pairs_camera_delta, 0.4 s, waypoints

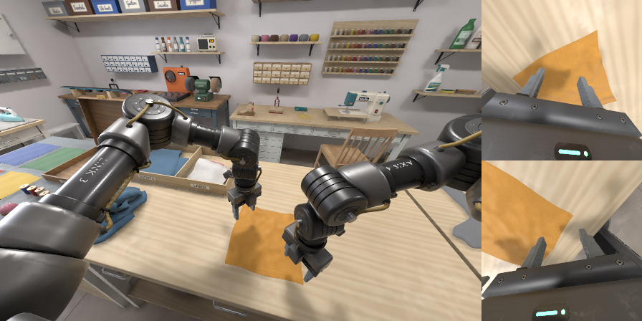R 161 293 456, 0 82 57, 50 49 -71, 64. L 14 191 604, 0 83 57, 83 -31 46, 64. Base. Camera 1450, 0 -82 -57

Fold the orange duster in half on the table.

R: position x=-37 y=-3 z=+11 rotation rx=-0.1 ry=-16.7 rz=-11.7 grip=+8 | L: position x=+47 y=-11 z=+22 rotation rx=+0.3 ry=+16.9 rz=+11.6 grip=+9 | base forward=+0 left=+0 turn_left=+0.0
